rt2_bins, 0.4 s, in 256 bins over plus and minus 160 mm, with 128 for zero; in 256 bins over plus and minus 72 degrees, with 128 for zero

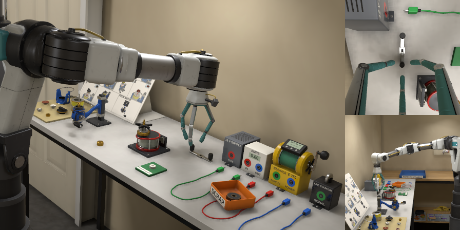R 702 -215 54, -1 0 -100, -72 70 1, 52, tips 0 -32 200, 28 16 200, -28 16 200. Base. Camera -752 -937 715, 82 46 -33, 52 -85 9

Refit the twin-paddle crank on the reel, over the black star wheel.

0 129 128 128 128 128 128 179 128 128 128 128 128 128 128 128 128 128 128 128
